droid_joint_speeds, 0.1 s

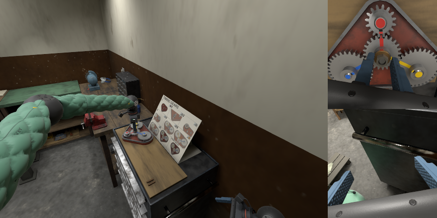R joints -17 28 -2 128 68 -66 127, 515 -203 9, 35 74 -57, 92 -40 4, 110. L joints 89 27 -115 57 -76 69 136, 1010 271 87, 0 0 -100, 95 32 0, 29. Torso joints 906. Base. Camera 154 5 731, 87 5 -49, 6 -100 0

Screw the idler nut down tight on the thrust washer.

[0.00, 0.00, 0.00, 0.00, 0.00, 0.00, 0.00, 0.00, 0.00, 0.01, 0.01, 0.01, -0.01, 0.00, -0.08, 0.98, 0.000, 0.000, 0.000, 0.00]
